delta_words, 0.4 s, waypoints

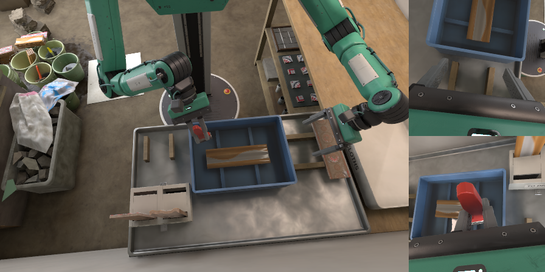R -24 578 246, 31 76 -58, -94 18 -28, 19. L 327 634 265, -56 83 -5, -8 0 100, 100. Base. Camera 1570, -3 92 40, 100 3 0

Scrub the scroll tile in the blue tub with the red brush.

R left 22 up 16 near 2 tipaway 13 cw 9 tipright 7 close 19 L right 0 tipaway 0 B500500500
